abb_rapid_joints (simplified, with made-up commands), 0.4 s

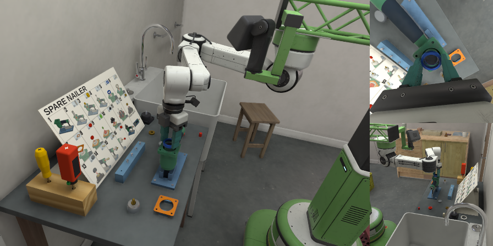R joints 16 93 -91 131 91 -87 51, 653 272 179, 0 0 -100, -89 45 0, 44. Torso joints 402. Base. Camera 465 900 657, 19 -83 -52, -95 -29 11
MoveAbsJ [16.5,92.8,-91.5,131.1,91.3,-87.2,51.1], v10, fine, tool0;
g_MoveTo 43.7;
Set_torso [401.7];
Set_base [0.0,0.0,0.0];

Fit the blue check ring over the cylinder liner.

MoveAbsJ [16.5,92.2,-92.4,131.1,90.2,-86.9,51.2], v20, fine, tool0;
g_MoveTo 33.9;
Set_base [-0.1,-0.2,0.0];
